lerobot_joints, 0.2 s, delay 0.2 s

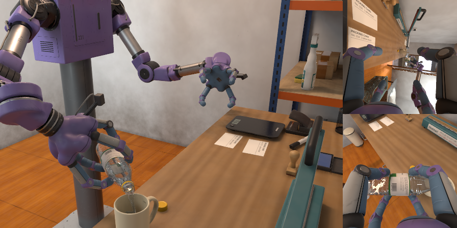R joints 35 48 55 119 -111 98, 662 -570 132, 39 59 -70, 24 -80 -55, 78, tips 0 -50 178, 49 -3 178, -3 48 178, -49 4 178. L joints 30 2 77 -136 94 -53, 721 30 173, 29 -92 -26, 73 4 68, 132, tips 0 76 179, 75 0 179, 0 -75 179, -75 0 179. Camera 1124 -1132 530, -44 83 -35, 88 47 0
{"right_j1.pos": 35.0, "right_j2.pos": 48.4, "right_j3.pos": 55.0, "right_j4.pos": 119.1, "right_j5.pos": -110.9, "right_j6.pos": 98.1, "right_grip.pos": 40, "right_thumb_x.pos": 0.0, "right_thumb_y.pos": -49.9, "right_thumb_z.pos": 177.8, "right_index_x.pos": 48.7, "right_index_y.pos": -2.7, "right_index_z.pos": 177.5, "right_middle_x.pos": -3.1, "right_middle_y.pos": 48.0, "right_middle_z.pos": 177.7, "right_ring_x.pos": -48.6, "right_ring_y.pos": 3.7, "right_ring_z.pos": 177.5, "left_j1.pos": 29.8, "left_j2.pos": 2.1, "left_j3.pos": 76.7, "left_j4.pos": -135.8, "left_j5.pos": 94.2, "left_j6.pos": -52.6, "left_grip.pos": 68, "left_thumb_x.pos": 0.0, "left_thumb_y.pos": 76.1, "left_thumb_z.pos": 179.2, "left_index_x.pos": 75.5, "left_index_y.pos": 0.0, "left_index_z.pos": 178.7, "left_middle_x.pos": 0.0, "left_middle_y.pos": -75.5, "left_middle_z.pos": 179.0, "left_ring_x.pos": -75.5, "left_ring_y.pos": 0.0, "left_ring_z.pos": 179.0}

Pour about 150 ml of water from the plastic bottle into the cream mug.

{"right_j1.pos": 36.4, "right_j2.pos": 48.1, "right_j3.pos": 53.6, "right_j4.pos": 119.4, "right_j5.pos": -112.8, "right_j6.pos": 99.2, "right_grip.pos": 33, "right_thumb_x.pos": 0.0, "right_thumb_y.pos": -39.5, "right_thumb_z.pos": 174.8, "right_index_x.pos": 33.5, "right_index_y.pos": 0.4, "right_index_z.pos": 173.3, "right_middle_x.pos": 0.3, "right_middle_y.pos": 31.2, "right_middle_z.pos": 172.6, "right_ring_x.pos": -32.5, "right_ring_y.pos": 0.0, "right_ring_z.pos": 172.6, "left_j1.pos": 29.8, "left_j2.pos": 2.1, "left_j3.pos": 76.7, "left_j4.pos": -135.8, "left_j5.pos": 94.2, "left_j6.pos": -52.6, "left_grip.pos": 68, "left_thumb_x.pos": 0.0, "left_thumb_y.pos": 76.1, "left_thumb_z.pos": 179.3, "left_index_x.pos": 75.9, "left_index_y.pos": 0.0, "left_index_z.pos": 178.7, "left_middle_x.pos": 0.0, "left_middle_y.pos": -76.3, "left_middle_z.pos": 178.7, "left_ring_x.pos": -76.3, "left_ring_y.pos": 0.0, "left_ring_z.pos": 178.7}
